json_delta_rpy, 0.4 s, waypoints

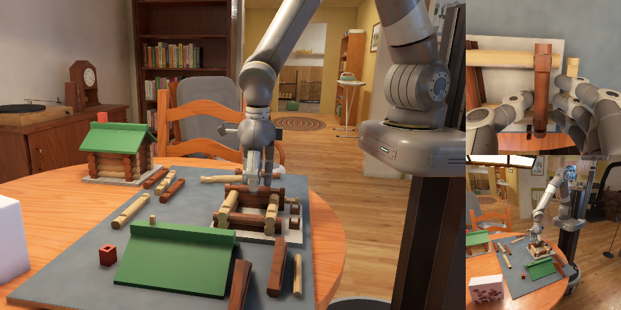R 457 -5 97, -1 -4 -100, -25 -97 4, 29, tips 0 -28 176, 30 24 178, 0 24 177, -30 24 178. Base. Camera 566 832 404, -6 -96 -27, -100 5 2

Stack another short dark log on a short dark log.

{"arm": {"position": {"x": 23.5, "y": -12.7, "z": 43.2}, "rotation": {"roll": 0.0, "pitch": -0.2, "yaw": -3.8}, "thumb": {"thumb_x": 0.0, "thumb_y": 0.6, "thumb_z": -0.3}, "index": {"index_x": 0.0, "index_y": 0.6, "index_z": 0.0}, "middle": {"middle_x": 0.0, "middle_y": 1.3, "middle_z": 0.9}, "ring": {"ring_x": 0.0, "ring_y": 1.7, "ring_z": 0.6}}}
